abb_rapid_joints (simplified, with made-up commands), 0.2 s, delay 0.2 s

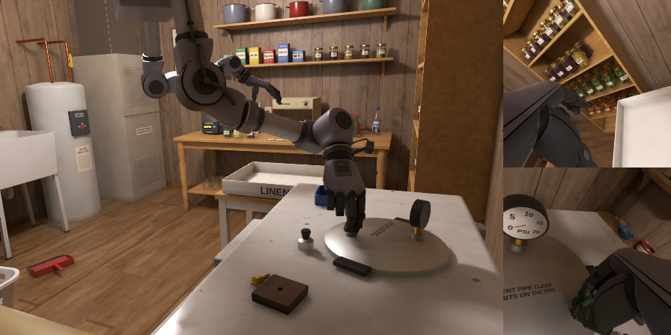R joints -4 13 74 -22 -84 116, 306 -481 906, -1 0 -100, -37 -93 1, 10, tips 21 34 124, 22 62 125, 5 56 124, -12 41 57, -27 39 52. L joints -6 19 115 22 -58 -7, 486 327 1105, 22 1 -98, -95 24 -21, 96, tips 15 12 123, 26 -105 124, 5 -106 125, -16 -106 122, -40 -102 103. Torso joints 715. Base. Camera -149 -1054 1210, 36 90 -24, 92 -38 -3
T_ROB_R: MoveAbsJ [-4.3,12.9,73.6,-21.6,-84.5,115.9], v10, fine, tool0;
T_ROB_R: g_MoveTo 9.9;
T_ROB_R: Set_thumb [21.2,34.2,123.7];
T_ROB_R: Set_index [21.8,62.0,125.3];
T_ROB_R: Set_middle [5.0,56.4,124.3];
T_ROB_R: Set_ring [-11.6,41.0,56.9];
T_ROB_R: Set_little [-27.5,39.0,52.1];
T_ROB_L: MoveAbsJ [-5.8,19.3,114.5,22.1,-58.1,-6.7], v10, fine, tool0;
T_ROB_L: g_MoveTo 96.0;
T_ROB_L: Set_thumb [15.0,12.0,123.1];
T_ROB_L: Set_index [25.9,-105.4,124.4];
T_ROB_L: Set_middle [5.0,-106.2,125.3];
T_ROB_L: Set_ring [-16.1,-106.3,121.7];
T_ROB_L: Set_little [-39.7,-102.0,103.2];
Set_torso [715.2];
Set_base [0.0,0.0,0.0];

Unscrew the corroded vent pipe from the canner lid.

T_ROB_R: MoveAbsJ [-9.8,13.5,77.6,-24.4,-73.1,103.8], v150, fine, tool0;
T_ROB_R: g_MoveTo 0.0;
T_ROB_R: Set_thumb [16.3,65.1,109.5];
T_ROB_R: Set_index [19.8,42.9,118.1];
T_ROB_R: Set_middle [5.0,43.7,117.8];
T_ROB_R: Set_ring [-11.6,42.2,55.7];
T_ROB_R: Set_little [-27.5,40.3,51.0];
T_ROB_L: MoveAbsJ [-5.9,19.5,114.7,22.2,-58.1,-6.6], v10, fine, tool0;
